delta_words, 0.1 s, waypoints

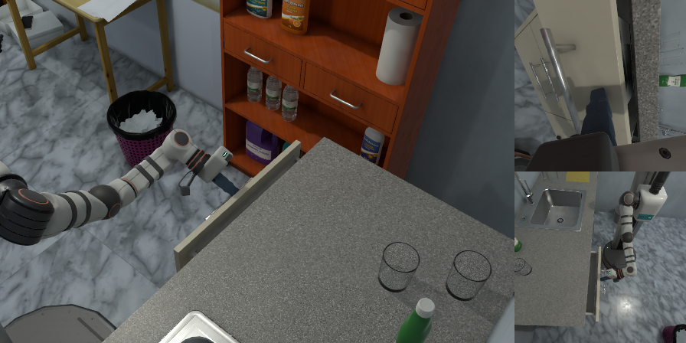R -32 1196 1028, 77 50 -40, 44 -87 -23, 0. Camera 2035, 2 73 68, 100 -2 0

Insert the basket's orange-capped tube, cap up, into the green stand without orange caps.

R right 60 down 5 near 49 tipnear 6 ccw 1 tipright 12
